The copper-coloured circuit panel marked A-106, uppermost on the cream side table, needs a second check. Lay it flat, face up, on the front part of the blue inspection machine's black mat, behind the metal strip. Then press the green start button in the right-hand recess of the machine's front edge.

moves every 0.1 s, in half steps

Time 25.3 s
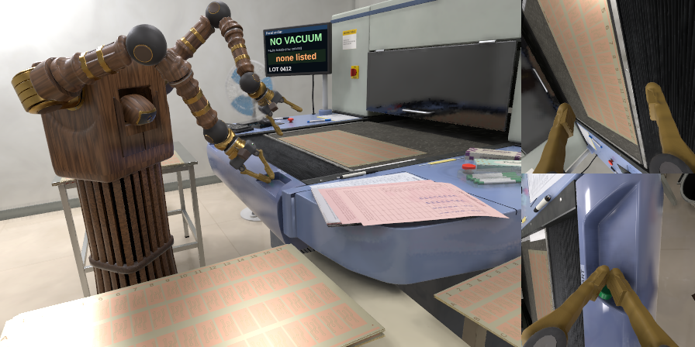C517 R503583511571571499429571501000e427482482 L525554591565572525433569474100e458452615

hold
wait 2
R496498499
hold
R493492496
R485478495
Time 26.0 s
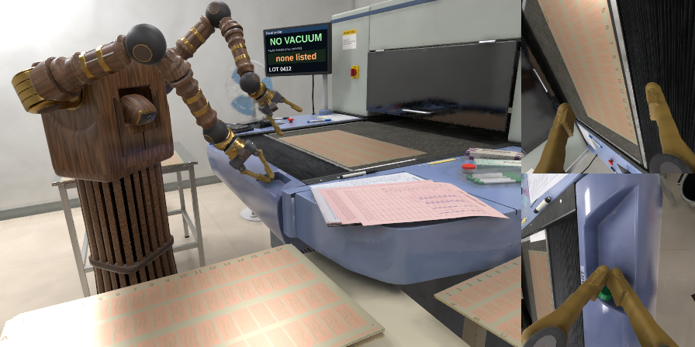C517 R503582510570571499429571501000e427482481 L525554591565572525433569474100e458452615

R472456490500500500535
R456432488
R441414487500502500540
R431404487500502500540e458422478
R433412489500502500540e457430480
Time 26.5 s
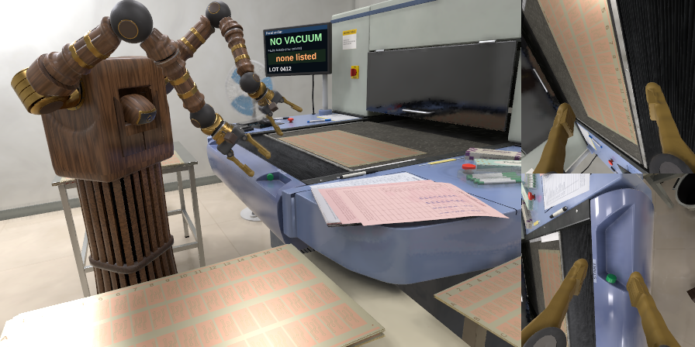C517 R494568508571571499429571501063e421469479 L525554591565572525433569474100e458452615

R442428493500500500540
R458452497500500500529
hold
R488488499
hold
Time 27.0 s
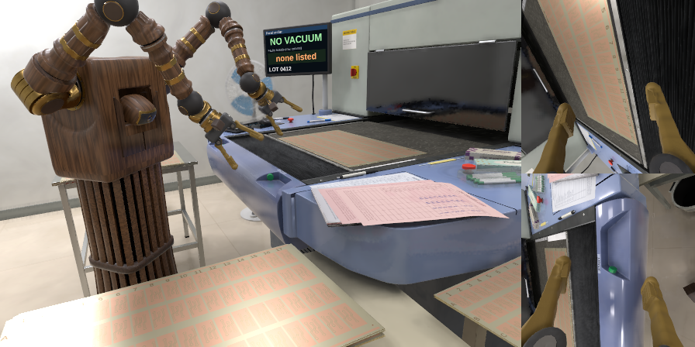C517 R488561507571571499429571501100e415460477 L525554591565572525433569474100e458452615

hold
hold
hold
hold
hold
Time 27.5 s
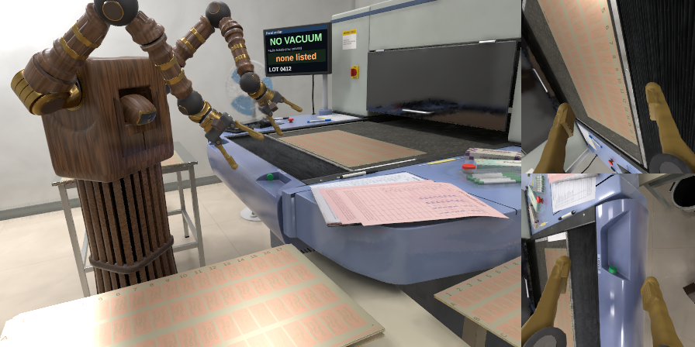C517 R488561507571571499429571501100e415460477 L525554591565572525433569474100e458452615

R498500502
hold
